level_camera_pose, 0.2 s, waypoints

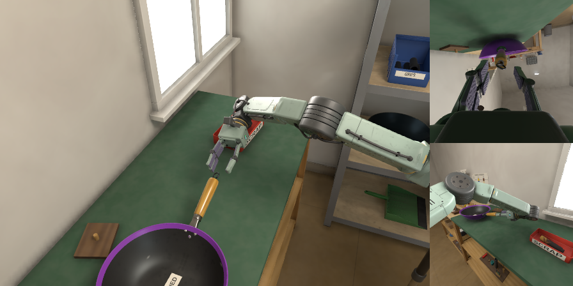R -12 707 784, -38 30 -87, 88 -16 -44, 51. Base. Camera 845, -3 62 79, 100 4 0
R497677446462530413588484456051 B500500500

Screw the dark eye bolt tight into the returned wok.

R497677446462530413572451452051
